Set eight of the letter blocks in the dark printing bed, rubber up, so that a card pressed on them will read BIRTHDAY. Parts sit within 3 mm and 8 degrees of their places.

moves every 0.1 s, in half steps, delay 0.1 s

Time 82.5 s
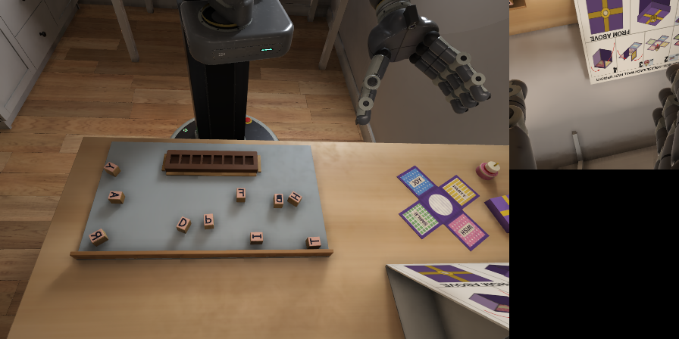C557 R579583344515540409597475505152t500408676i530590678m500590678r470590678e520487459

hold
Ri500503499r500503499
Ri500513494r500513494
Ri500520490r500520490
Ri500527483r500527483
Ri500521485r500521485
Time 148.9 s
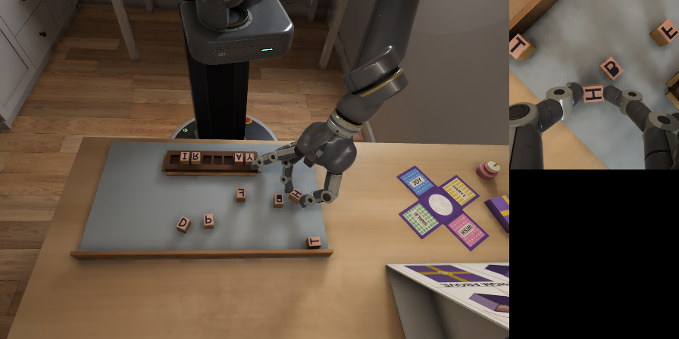C557 R534633328470592474430497572022t500475676i530610669m500521678r470608670e579542438

R440462528506534499500i500501499
R414480541508548499500i500499500r500498501
R400492546510556499500
R396498548512558497500
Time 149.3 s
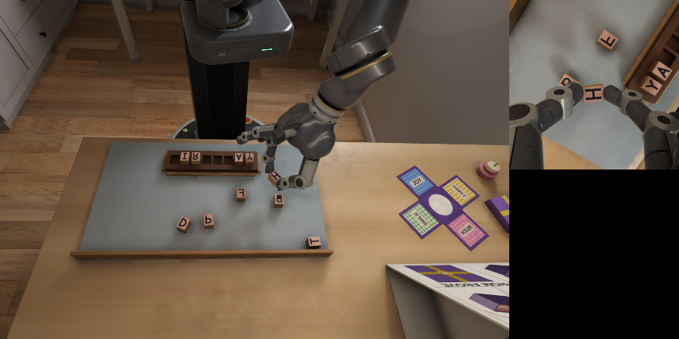C557 R520628336466593487452494588022t500475676i530607670m500521678r470605671e578540435

R392500551512560495500
R394502551510558495500
R406502543508552497500
R427504535508542497500
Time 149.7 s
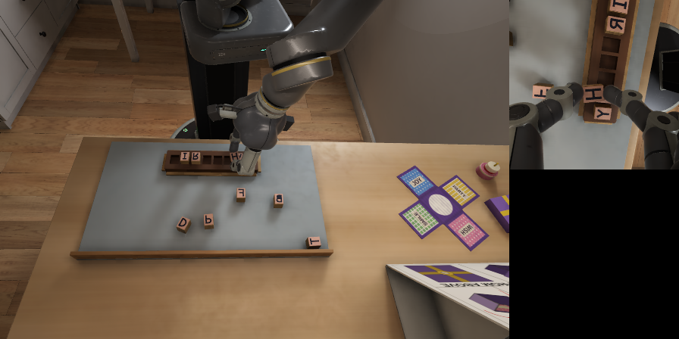C557 R497628347469595509494489599022t500475676i530606671m500521678r470605671e575539421

R454514523506526497500
R479522510502510500500
R494522503
R500518500500500500500
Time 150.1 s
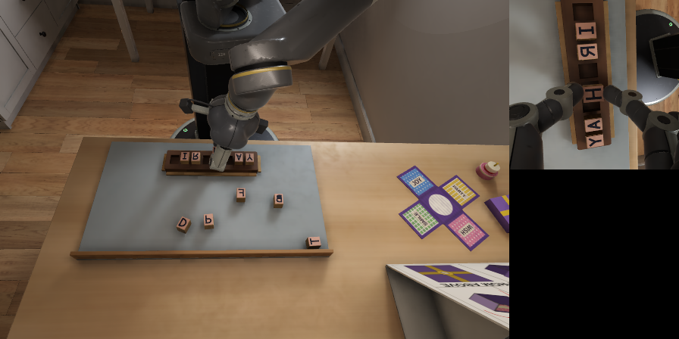C557 R489632351472595516510486598022t500475676i530606671m500521678r470605671e572541411

hold
R498502500
hold
hold
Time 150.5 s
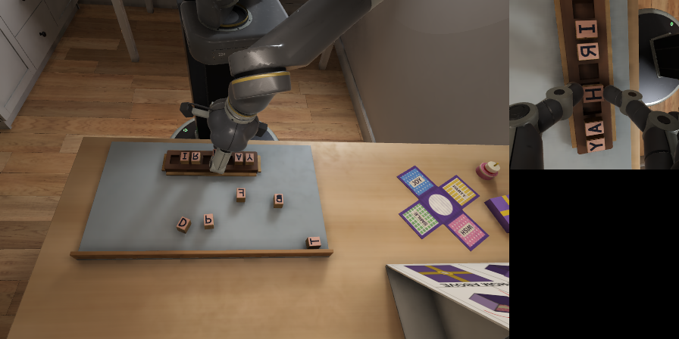C557 R489633351472595516510486598022t500475676i530606671m500521678r470605671e572542411

R500504500
R500506500
R500504498500498502500
R500502498
R498502498
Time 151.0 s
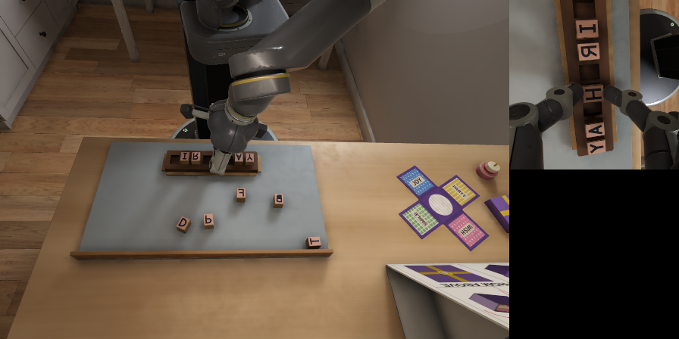C557 R489634351471594516509486599022t500475676i530606671m500521678r470605671e572543411

R496502496498500500500
R500502500494500505500
R504504504491500511500
R506506503487500515500
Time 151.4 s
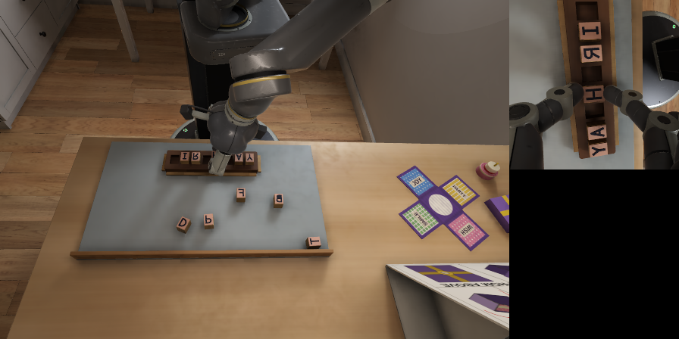C557 R488634351470594515510488599022t500476676i530606671m500521678r470605671e573544412

R507506505485500516500
R502504504491500511500
hold
hold
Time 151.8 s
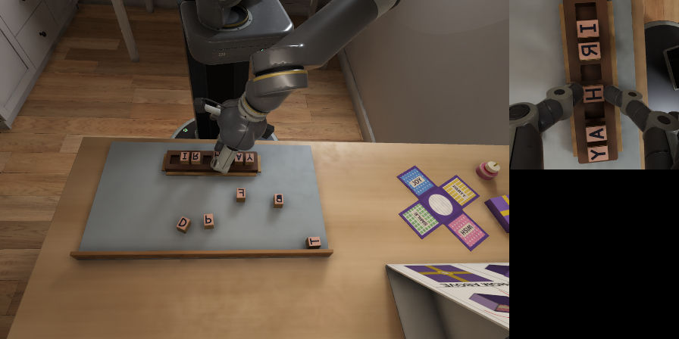C557 R489635352460592507511497599022t500475676i530606671m500521678r470605671e579552421

hold
Rt500504499m500495499
R500500500t500501500m500498500
Rt500499500m500501500
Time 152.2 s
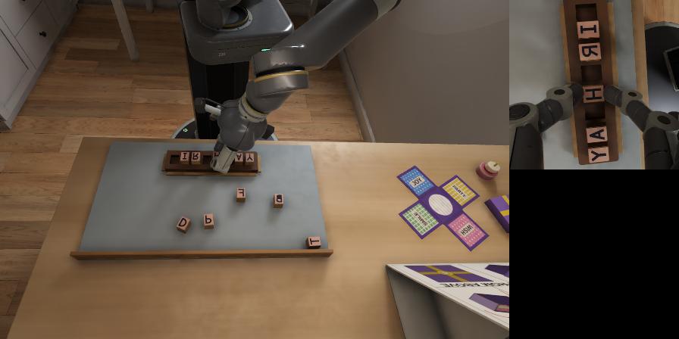C557 R489635351460592507511497599022t500475676i530606671m500521678r470605671e579553421

Rt500498500m500502500
Rt500496500m500503500
Rt500496500m500503500
Rt500498500i500506496m500503500r500506496
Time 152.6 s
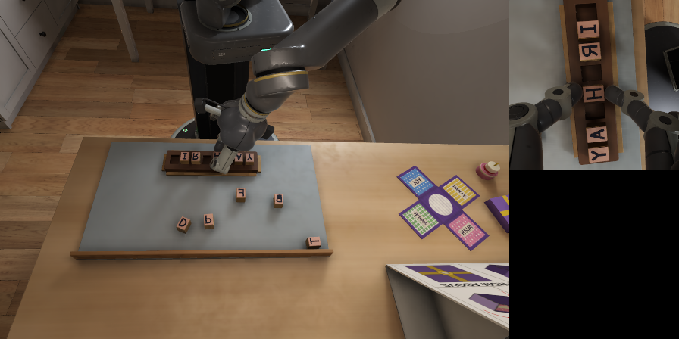C557 R489635351460592507511497599027t500473676i530606671m500523679r470605671e579553421

Ri500512492m500502499r500513491
Ri500513491r500514490
Ri500511492r500511492
R500498500t500498499i500508494m500503500r500508494
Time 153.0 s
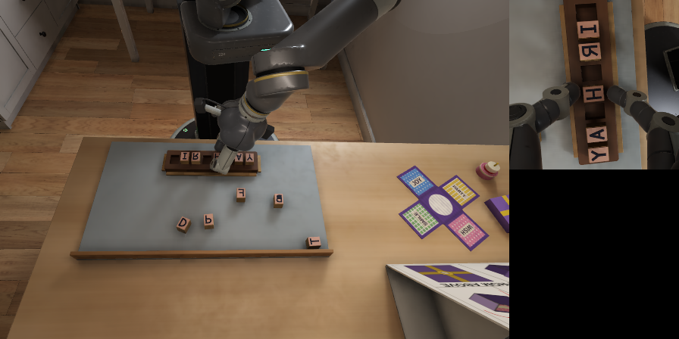C557 R489635351460592507511497599032t500471676i530618663m500526678r470617663e579553421

R500488500i500505496r500505496
R500476500t500498500m500502500
R500468500t500499500r500502499
R504470498500496500500i500502498
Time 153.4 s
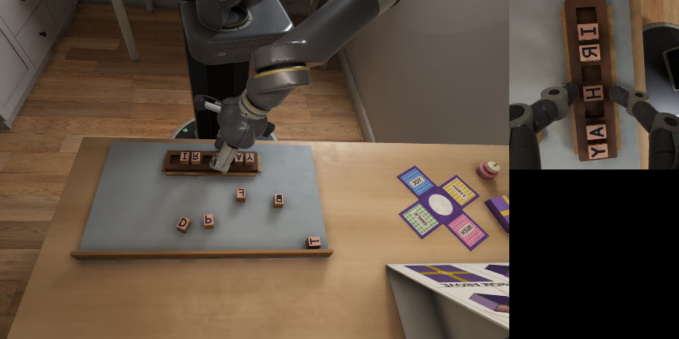C557 R489632351460592507511497599036t500469676i530623659m500529678r470624658e579550422

R519482484500484500500i500503497
R535494470500468500500
R556500452500450500500
R570500439500436500500i500504496
